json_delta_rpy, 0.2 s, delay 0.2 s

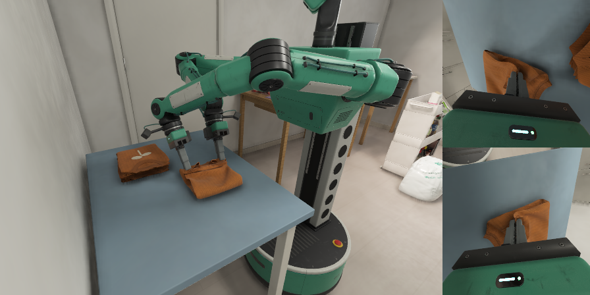R 480 -29 51, 9 50 -86, 5 86 51, 3. L 612 -34 51, -9 51 -86, -10 -86 -50, 2. Base. Camera 845 564 433, -47 -76 -44, -85 52 0

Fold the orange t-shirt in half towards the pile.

{"right": {"position": {"x": -1.4, "y": -5.8, "z": 2.1}, "grip": 0.05}, "left": {"position": {"x": -0.2, "y": -4.9, "z": 2.1}, "grip": 0.00}}
